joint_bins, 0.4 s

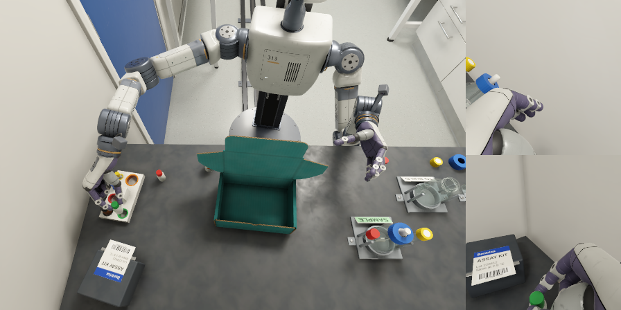R joints 81 57 -58 76 57 -59 71, 741 -421 935, 49 39 -78, 73 -67 13, 6, tips 17 31 124, 17 59 126, 7 45 63, -11 43 56, -22 42 51. L joints 28 17 4 142 18 -73 99, 526 207 1035, 71 -70 8, -70 -71 -7, 96, tips 15 12 123, 21 -106 124, 4 -106 125, -13 -107 122, -28 -104 102. Torso joints 467. Base. Camera 892 -65 1638, -46 -7 -89, -18 98 1

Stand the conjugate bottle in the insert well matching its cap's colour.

121 125 129 124 123 121 152 0 128 128 128 128 128 128 128 128 128 128 128 128 128 128 128 128 128 128 128 128 128 128 255 128 128 128 128 128 128 128 128 128 128 128 128 128 128 128 128 128 128 128
